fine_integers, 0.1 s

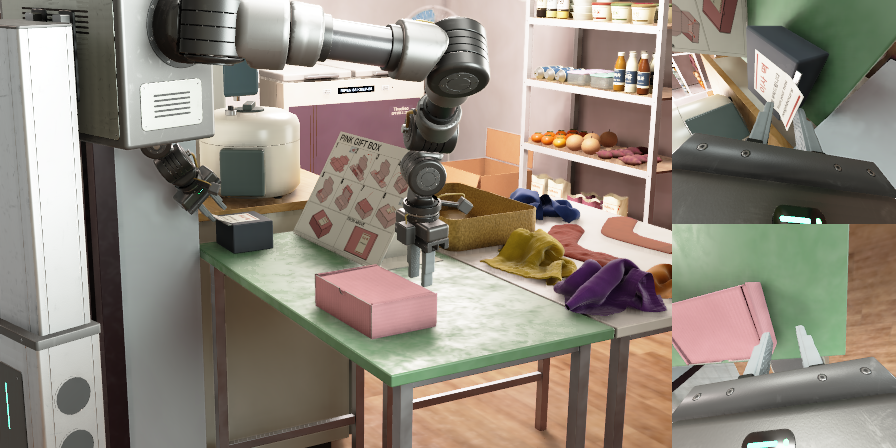R 526 -286 135, 12 11 -99, -28 -95 -14, 34. L 677 503 103, 70 14 -70, -71 22 -67, 29. Base. Camera -925 -1476 707, 70 68 -24, 70 -72 0
52575,-28594,13463,-29793,4361,-1610,3374,67721,50283,10289,-15472,18342,-4929,2913,0,0,0

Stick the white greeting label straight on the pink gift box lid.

52587,-28594,13454,-29794,4361,-1610,3374,67739,50282,10273,-15466,18332,-4928,15,-6,0,7
